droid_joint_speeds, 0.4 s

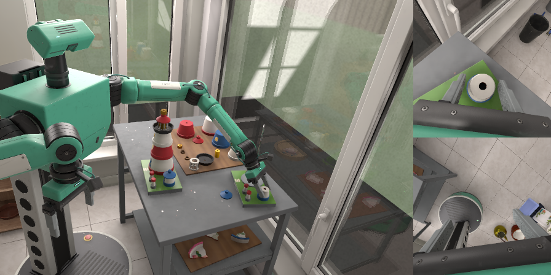R joints 143 73 -120 125 -67 98 -130, 413 -359 357, 0 0 -100, 0 -100 0, 110. L joints 85 46 -110 73 -105 31 28, 800 366 60, 61 -13 -79, -21 -98 0, 59. Torso joints 642. Base. Camera 874 -804 945, -27 83 -50, 93 36 11

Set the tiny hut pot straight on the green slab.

[0.00, 0.00, 0.00, 0.00, 0.00, 0.00, 0.00, 0.00, 0.13, 0.15, 0.04, 0.24, 0.02, 0.13, -0.02, 0.74, 0.000, 0.000, 0.000, 0.000]
